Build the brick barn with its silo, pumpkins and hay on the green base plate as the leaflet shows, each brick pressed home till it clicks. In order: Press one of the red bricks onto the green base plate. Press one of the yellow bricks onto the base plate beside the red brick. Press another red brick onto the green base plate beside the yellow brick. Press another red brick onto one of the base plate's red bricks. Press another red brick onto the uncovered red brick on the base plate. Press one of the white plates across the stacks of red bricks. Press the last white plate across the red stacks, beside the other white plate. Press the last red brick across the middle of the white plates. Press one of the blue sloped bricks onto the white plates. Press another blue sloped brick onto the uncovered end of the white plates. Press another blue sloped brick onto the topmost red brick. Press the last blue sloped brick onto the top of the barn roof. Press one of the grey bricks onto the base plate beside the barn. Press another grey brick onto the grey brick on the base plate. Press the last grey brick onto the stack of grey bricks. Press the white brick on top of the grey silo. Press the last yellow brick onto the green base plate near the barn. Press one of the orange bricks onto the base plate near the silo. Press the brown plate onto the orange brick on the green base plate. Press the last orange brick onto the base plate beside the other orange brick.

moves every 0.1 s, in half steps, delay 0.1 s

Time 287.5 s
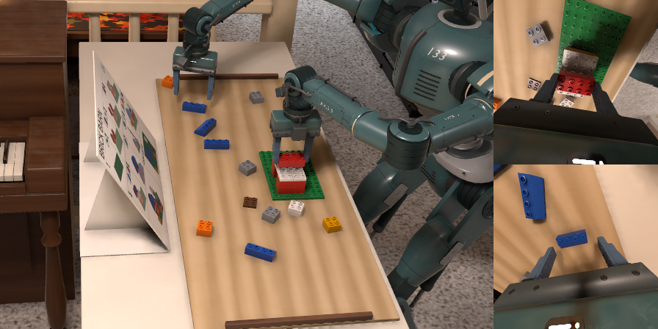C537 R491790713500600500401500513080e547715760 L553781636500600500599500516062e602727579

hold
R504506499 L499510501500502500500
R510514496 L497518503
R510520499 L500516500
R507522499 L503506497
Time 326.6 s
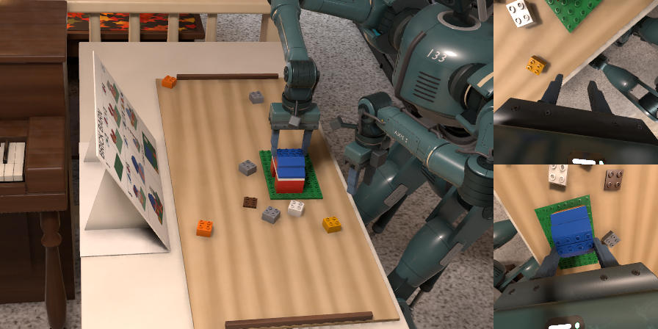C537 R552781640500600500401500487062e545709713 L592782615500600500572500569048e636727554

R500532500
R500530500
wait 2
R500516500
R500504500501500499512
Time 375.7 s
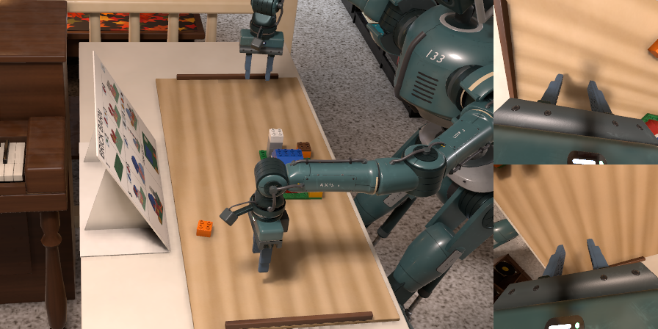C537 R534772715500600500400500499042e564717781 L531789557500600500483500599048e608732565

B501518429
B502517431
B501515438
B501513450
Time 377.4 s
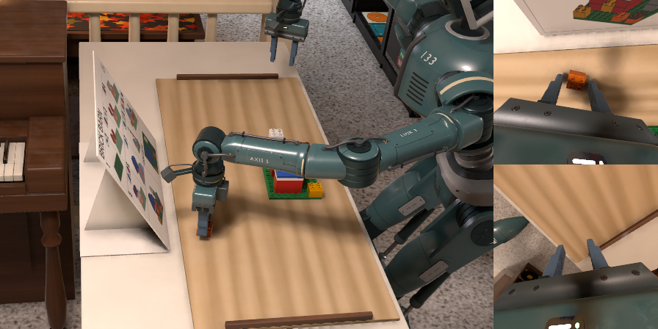C537 R551772737500600500404500528042e601717792 L504795586500600500512500599048e578735572

hold
hold
hold
L501500499500500500460
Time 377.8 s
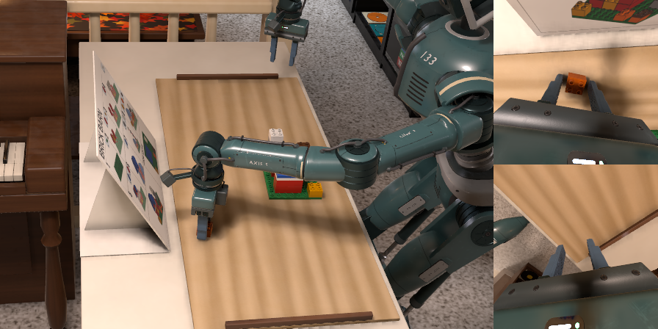C537 R551772737500600500404500528042e601717792 L504797587500600500512500599048e577736573

L501500499500500500460
L500500500500500500460
L500500500500500500464
hold
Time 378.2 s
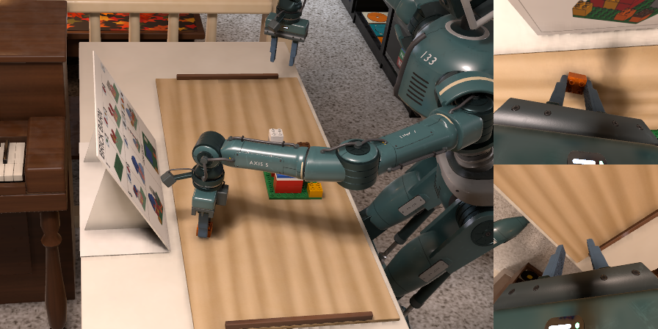C537 R551772737500600500404500528042e601717792 L504797587500600500512500599031e578736572

L500500500
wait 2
L503478503
L508452509500504500500
L526428528500516500500
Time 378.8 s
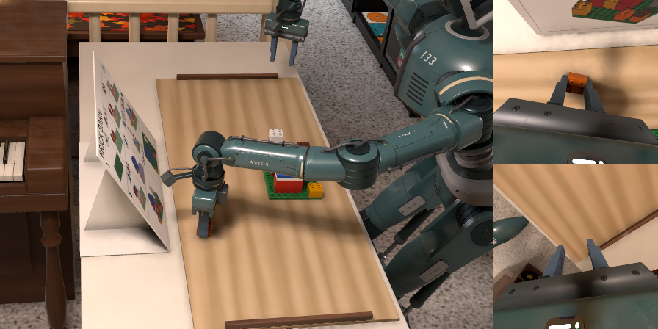C537 R551772737500600500404500528042e601717792 L504796587500600500512500599030e578735572

L544418551500530500500
Re500500500 L561414566500538500500e521460467
L569418575500542497500e517462477
L573424580500546497500e515464484
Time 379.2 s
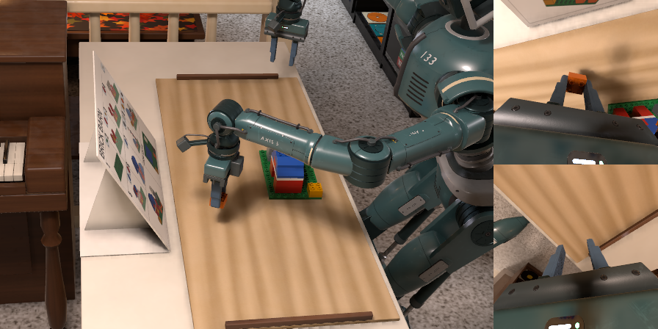C537 R551772737500600500404500528042e601717792 L512780596499600500530501595030e582728566

L576430583501548499500
L580436584501548499500
L581440588500550497500
L582452590500552497500
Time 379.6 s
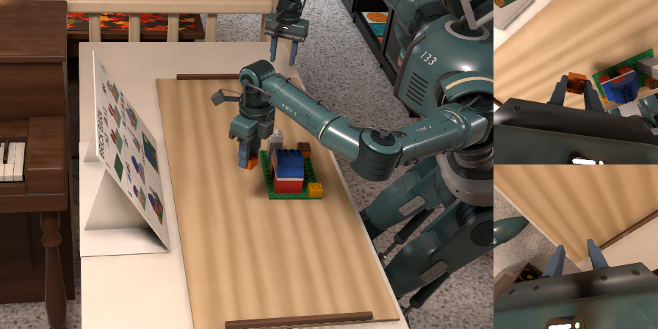C537 R551772737500600500404500528042e601717792 L528765613499600500560501580030e584722563

L584462594500552497500
L587478594501554499500
L587496594501554499500e477492534
L584526591501552499500e474502540
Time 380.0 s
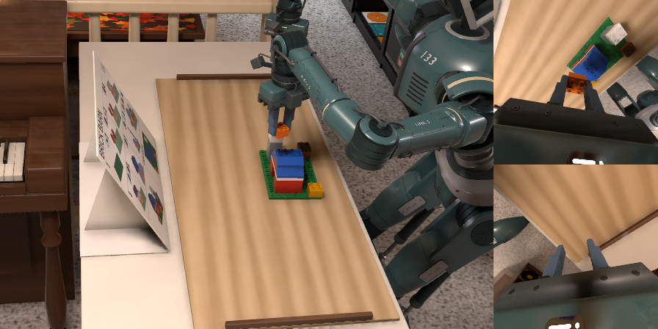C537 R551772737500600500404500528042e601717792 L545757632499600500585501553030e581719568

L577552584500548497500e473514541
L564586569500540497500
L547608552501528499500
L530614532501518499500
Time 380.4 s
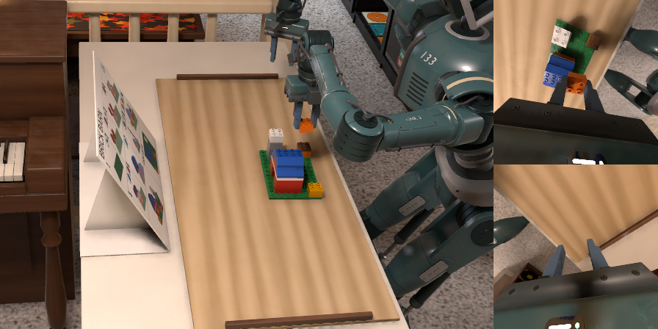C537 R551772737500600500404500528042e601717792 L561767649500600499598500521030e575722576

L516604518503510500500
L508584509
L506562503500502500500
L501532501
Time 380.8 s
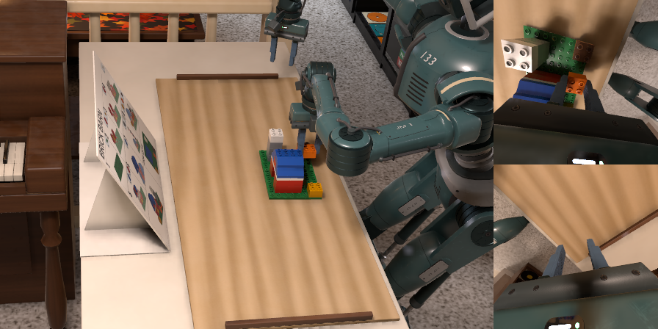C537 R551772737500600500404500528042e601717792 L565788654500600500599500512030e574733579

L500510500
hold
hold
hold
L499510501
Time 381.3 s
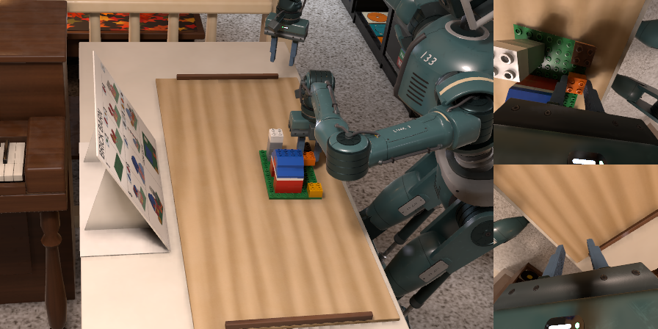C537 R551772737500600500404500528042e601717792 L565793654500600500599500512030e574736579

L498518504
L500516503500502500500
L503508500
L503502500
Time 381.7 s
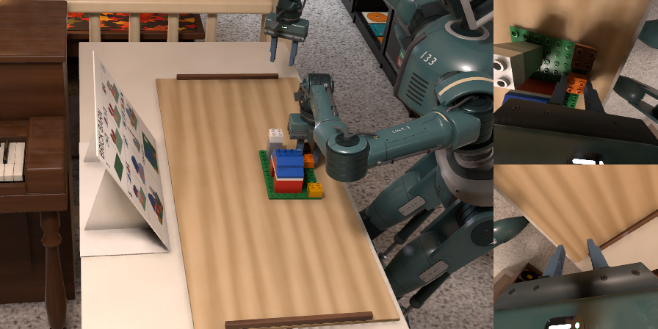C537 R551772737500600500404500528042e601717792 L565795655500600500599500511030e574737580

L501502504
L497502503
L494502500
L497502497
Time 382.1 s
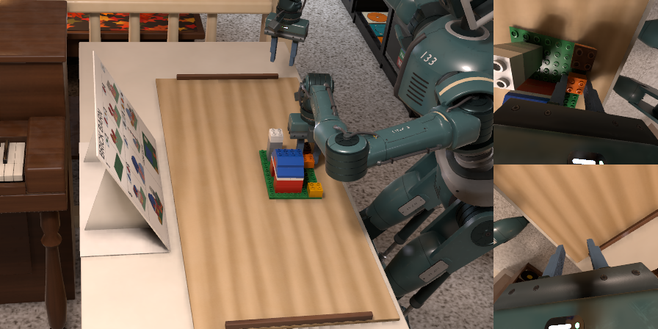C537 R551772737500600500404500528042e601717792 L565795655500600500599500511030e574737580

L503502494
L503502500
L500506506
L500518506
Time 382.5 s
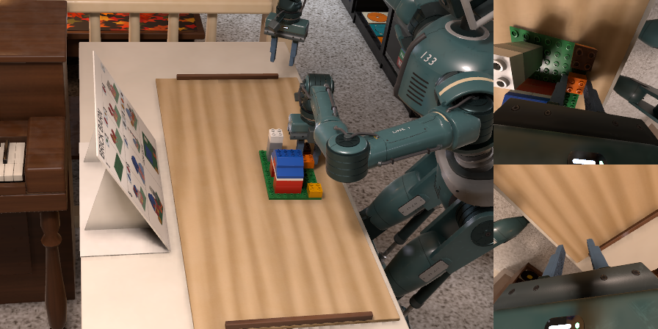C537 R551772737500600500404500528042e601717792 L565795655500600500599500511030e574737580

L500530500
L501528499
L501528499
hold
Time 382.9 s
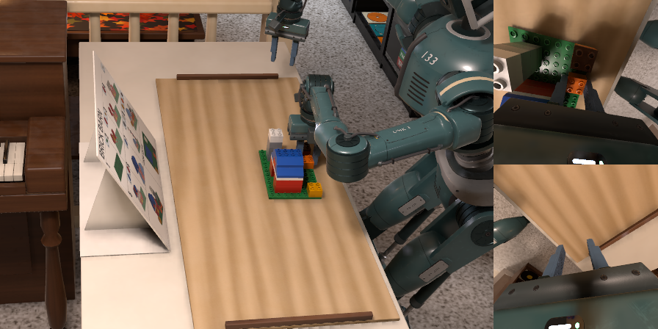C537 R551772737500600500404500528042e601717792 L565796655499600500599501511030e574738580

hold
L501514499e500498500
L500502500501500499512
L500500500
L500498500500500500500
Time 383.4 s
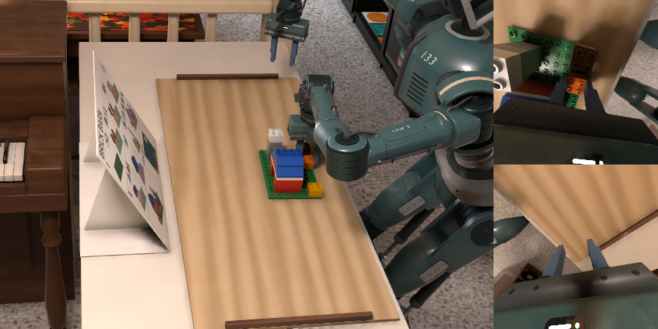C537 R551773737500600500404500528042e601717792 L565796655500600500599500511036e574737580

hold
L500494500
L500476500
L499452499
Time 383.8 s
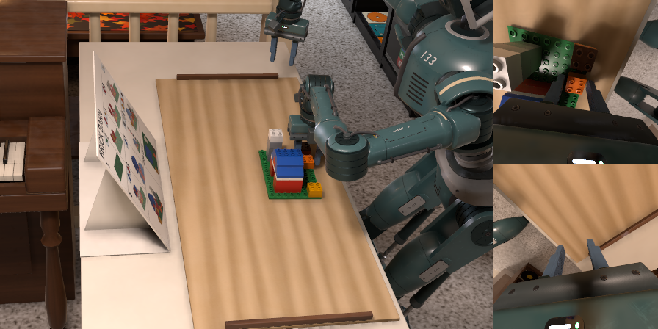C537 R551772737500600500404500528042e601717792 L565796655500600500599500511042e574737580

L497422497
L496402490
L493398463
L489406432
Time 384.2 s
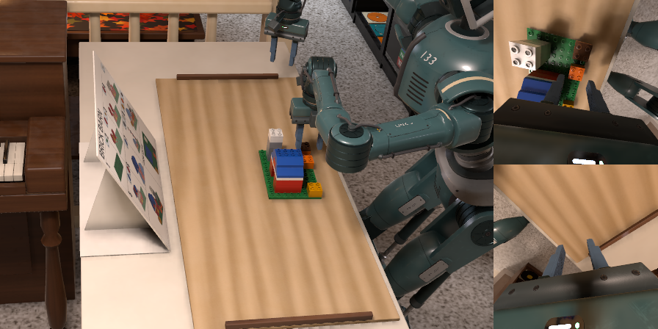C537 R551772737500600500404500528042e601717792 L565781654499600500599501511042e574729579

L484428403
L484452387e563480412
L483474378e573494411
L480490375e579502417
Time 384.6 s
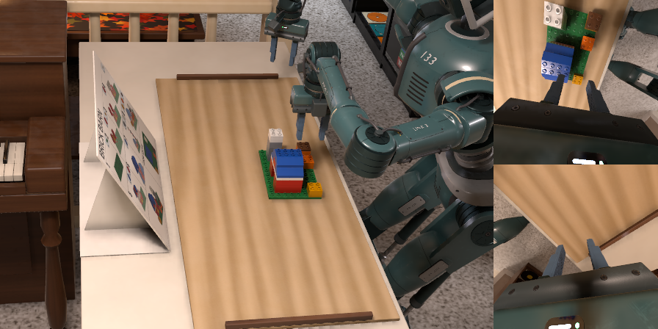C537 R551772737500600500404500528042e601717792 L562765635499600500599501511042e583723564

L480506375
L481516379
L485526395
L488530416500500500500
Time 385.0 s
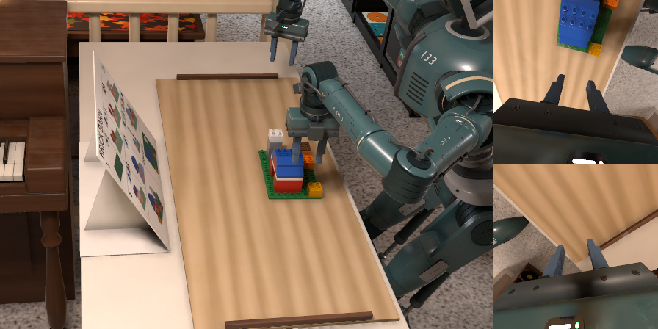C537 R551772737500600500404500528042e601717792 L558765609500600500599500511042e600725548

L491532446
L494530470
L496520487
hold
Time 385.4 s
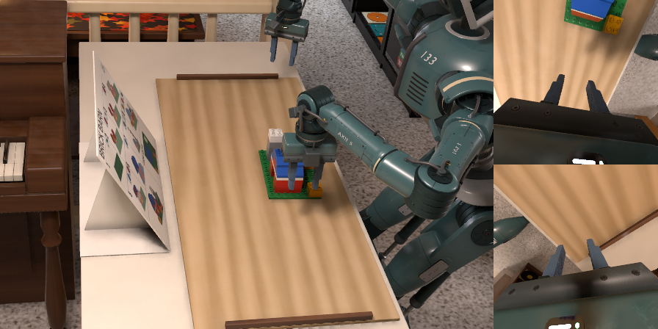C537 R551772737500600500404500528042e601717792 L556772596500600501599500511042e609727543

L500500500
hold
hold
hold
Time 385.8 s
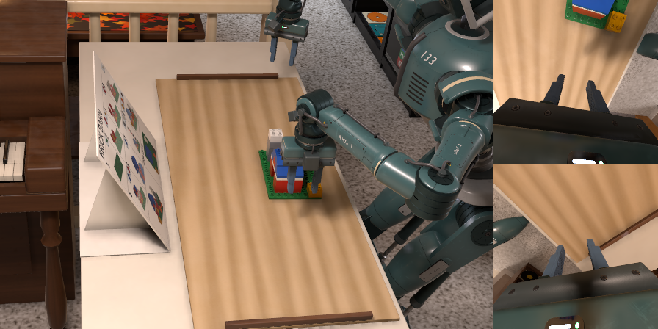C537 R551772737500600500404500528042e601717792 L556772596500600500599500511042e609728543

hold
hold
hold
hold
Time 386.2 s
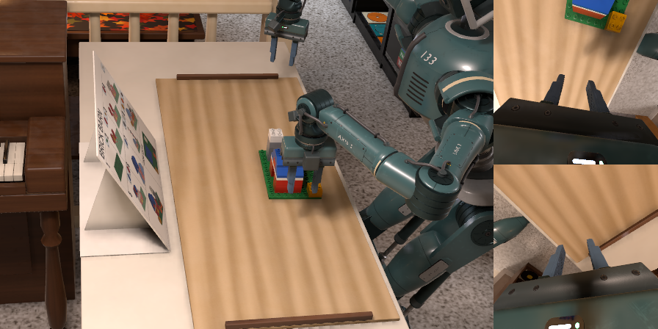C537 R551772737500600500404500528042e601717792 L556772596500600500599500511042e609728543

done
